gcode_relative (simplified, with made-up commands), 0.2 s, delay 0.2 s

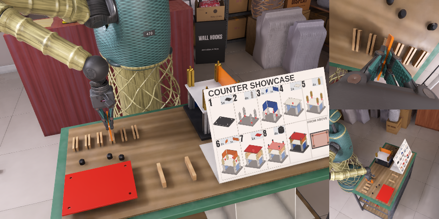R 585 -331 868, 0 0 -100, -16 -99 0, 3. Camera 1474 -425 1491, -78 29 -56, 39 92 -8

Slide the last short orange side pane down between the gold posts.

G91 G1 X-1.2 Y9.2 Z32.2 A0.2 B0.2 C1.9 S0.0
